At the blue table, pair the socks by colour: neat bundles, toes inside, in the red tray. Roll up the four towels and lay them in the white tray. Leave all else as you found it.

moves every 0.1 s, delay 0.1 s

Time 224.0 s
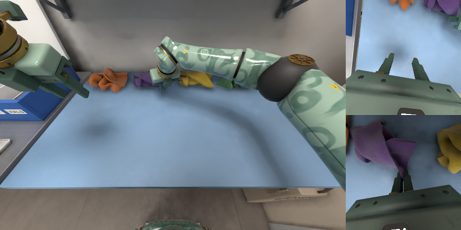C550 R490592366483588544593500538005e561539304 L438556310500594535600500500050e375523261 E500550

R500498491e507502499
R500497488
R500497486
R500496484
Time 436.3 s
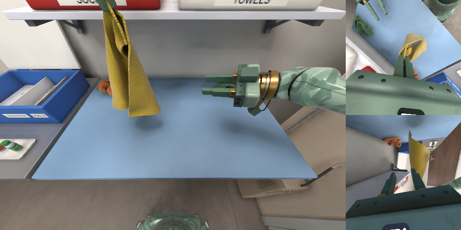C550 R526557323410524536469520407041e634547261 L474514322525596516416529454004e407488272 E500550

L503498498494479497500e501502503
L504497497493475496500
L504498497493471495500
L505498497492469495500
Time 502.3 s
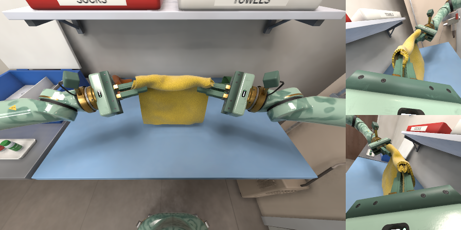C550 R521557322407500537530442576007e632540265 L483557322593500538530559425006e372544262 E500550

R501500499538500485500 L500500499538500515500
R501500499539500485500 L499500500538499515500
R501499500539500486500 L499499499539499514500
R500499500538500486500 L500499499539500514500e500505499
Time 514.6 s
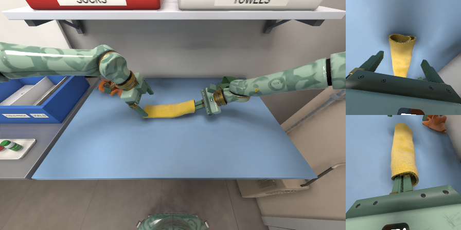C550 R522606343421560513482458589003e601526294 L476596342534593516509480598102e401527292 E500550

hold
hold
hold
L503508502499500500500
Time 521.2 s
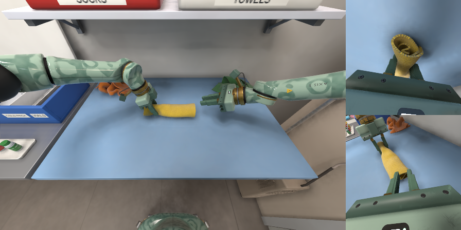C550 R534593345422550538544502590021e617523281 L483610344535594500500500600030e412536299 E500550

R494492507472532515500
R494493505470532515507
R494495504470531514500
R494497503469530514509
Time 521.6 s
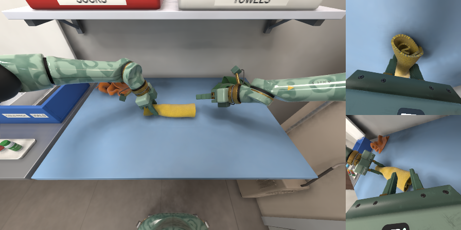C550 R532590348432553550573546550034e619526280 L483610344535594500500500600030e412536299 E500550

R494500501469530513500
R494502499469531511509e491500509
R494503498468530510500
R493504497469530509511
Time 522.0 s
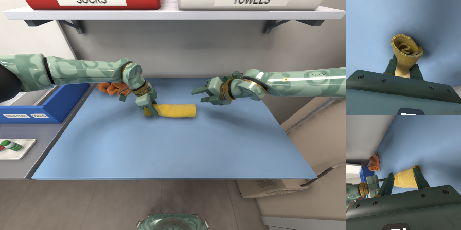C550 R530591348444565551574568496052e617529283 L483611344534594500500500600030e412536299 E500550

R492506495469529508500
R493506494470529507513
R493506493470528506500
R492506492471526505513
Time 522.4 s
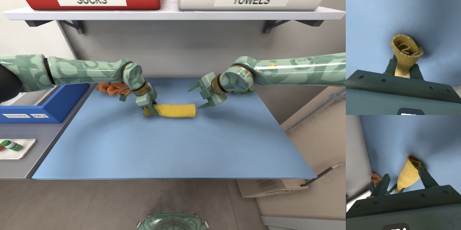C550 R527594346457582538546556431076e610527289 L483611344535594500500500600030e412536299 E500550

R492505492473525504500
R493504492475523503515
R494503492477521503500
R495503493480517502500e488500507
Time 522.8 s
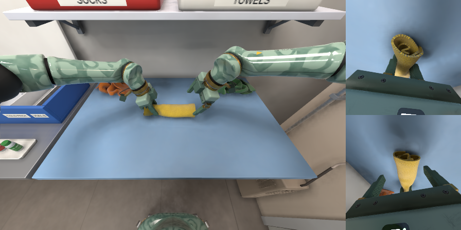C550 R524596344462590520517528406104e603528293 L483611344535594500500500600030e412536299 E500550

R497502496488510501500
hold
hold
hold
R496509501499500500497
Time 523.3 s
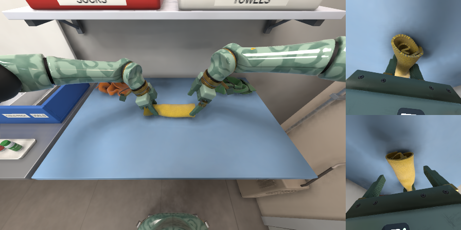C550 R522596342463592509500510400104e599527295 L483610344535594500500500600030e412536299 E500550

R492518502497500500496
R490523502496500500500
R490522503496500500500
R490522503496500500500
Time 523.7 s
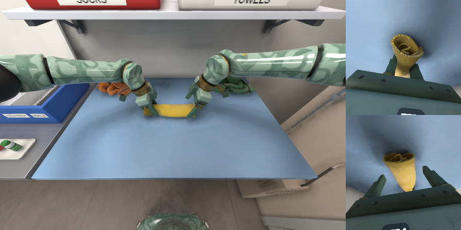C550 R520603342463593505500506400100e596531298 L483611344535594500500500600030e412536299 E500550

R490520502496499500500
R494513501
R498504500
hold
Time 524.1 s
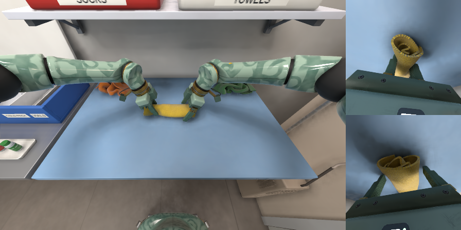C550 R516611343463593500501500400100e590537301 L483611344535594500500500600030e412536299 E500550

R500499499500501500482
hold
hold
hold
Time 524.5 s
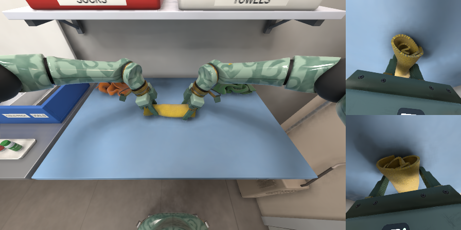C550 R516611343463593500500500400082e590537301 L483611344535594500500500600030e412536299 E500550

R500499500500499500484
hold
hold
hold
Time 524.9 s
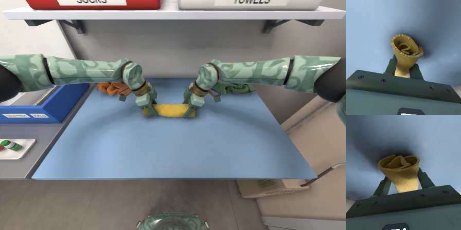C550 R516611344463593500501500400066e590537301 L483611344535594500500500600030e412536299 E500550

R500499499501500500490
R500499499501500500490
R500500500500501500494
R500500500
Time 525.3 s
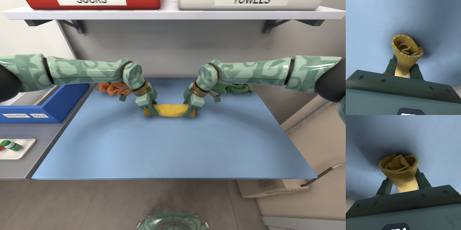C550 R516611343463593500501501400056e590537301 L483611344535594500500500600030e412536299 E500550

hold
hold
R500499500500499500490
R500499500500500500490
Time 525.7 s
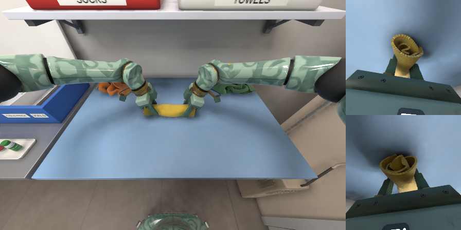C550 R516611343463593500501501400041e590537301 L483611344535594500500500600030e412536299 E500550

R500500499500500500493
hold
hold
hold
R500500500500500500497
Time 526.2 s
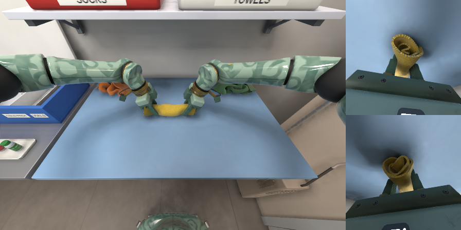C550 R516611343463593500501501400034e590537301 L483611344535594500500500600030e412536299 E500550

hold
R500500499500500500497
hold
R501499500500500500497
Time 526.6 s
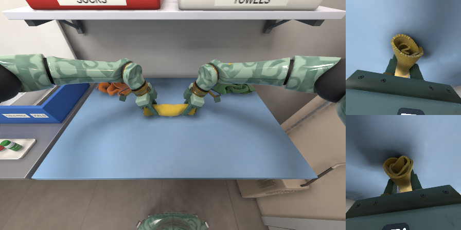C550 R516611343463593500501501400030e590537301 L483611344535594500500500600030e412536299 E500550

R500499500
R500500500500500500497
R500500499
R500500499500500500497
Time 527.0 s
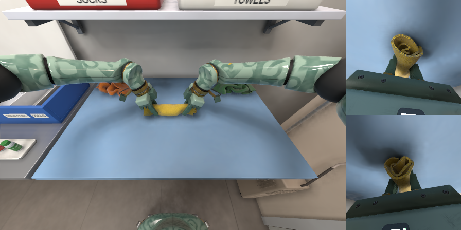C550 R516611344462593500501501400027e590537301 L483611344535594500500500600030e412536299 E500550

hold
hold
R503490494501500500500 L501490493502500500500
R505480487503500500500 L504481487503500501500
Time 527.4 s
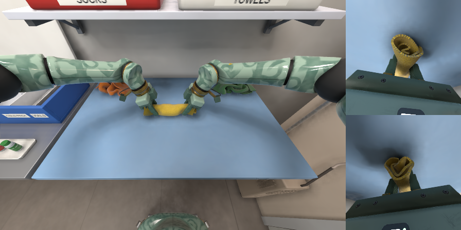C550 R516611343462593500501501400026e590537301 L483611344535594500500500600030e412536299 E500550

R506475484504500500500 L505475484504499501497
R506475484503500500497 L506475484504499500500
R507473485503500500500 L508474484503500500497
R509471484503500500500 L510472483503500500500
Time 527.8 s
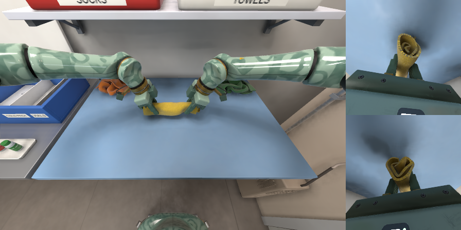C550 R518602338462593505501505400025e597531297 L485602338534594506499494600027e409529297 E500550

R511470484503500500500 L511470482504500500497
R511470483504500500500e517480484 L511470483504501500500
R511470484504500500500e516479483 L510471483503501500497
R511469485503500500500 L511470483503500500500
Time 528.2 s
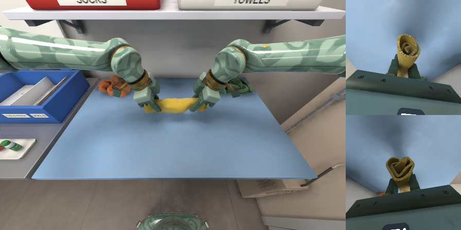C550 R522591332462592509500510400024e604523291 L489591332534593510499489599022e408521294 E500550

R511468489503500499500 L510468488503500500497
R510466494503499499500 L510466494503500500500
R510465496503499500500 L510466496503500500500
R509465497503500500500 L510466497503500501500
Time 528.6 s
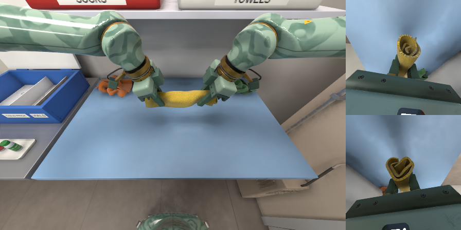C550 R527576327463592515501516401024e610515284 L494576327534593515499484599019e409513292 E500550

R510465496503500500500 L510465496503500501500e509478493
R509467496502500500500 L509467496503500500500e507481493
R506479497 L505479497e504488495
R502493500501500500497
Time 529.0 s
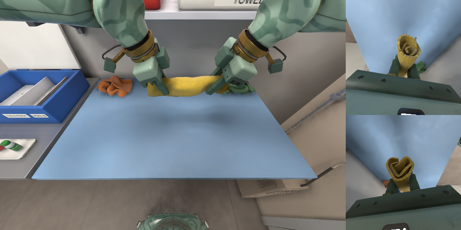C550 R531562326462591519501520402024e613511278 L498562326534592520499479598019e412505289 E500550

L500500501
hold
hold
hold
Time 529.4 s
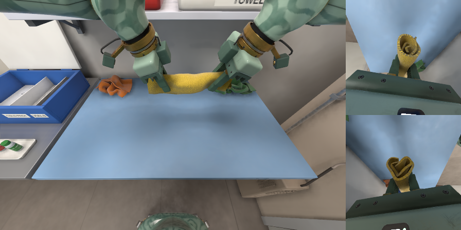C550 R532560326462591519501521402023e614510278 L498560326534592520499479598019e412504289 E500550

hold
R500499499
R500496498 L500496499
R500491498e500498500 L500491499501500500500e499497499
R500486499e500496500 L500485498e499494498
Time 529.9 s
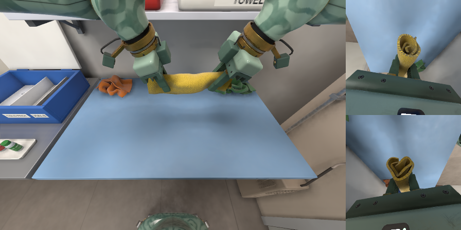C550 R532560326462591519501521402023e614510277 L498560326534592520499479598019e412504289 E500550

R500482499e499492500 L500481498e500490497
R500478498e498488498 L499478498e501486496
R500475499501500500500e498485497 L500475499e501484495
R500477499e498485497 L500478499e502484496
